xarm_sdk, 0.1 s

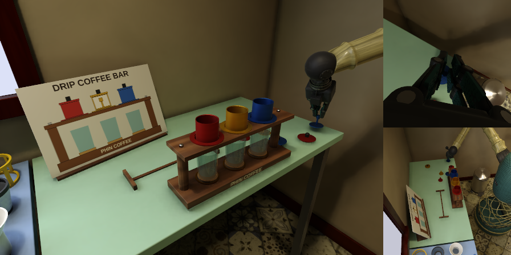R 594 -488 83, 13 -57 -81, -97 -23 0, 12. Camera 210 367 433, 74 -50 -45, -58 -82 -3
arm.set_servo_cartesian([593.8, -488.3, 83.2, 179.7, -35.5, -76.7])
arm.set_gripper_position(90)

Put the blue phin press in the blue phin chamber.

arm.set_servo_cartesian([594.6, -465.6, 127.7, 179.7, -35.5, -70.7])
arm.set_gripper_position(71)
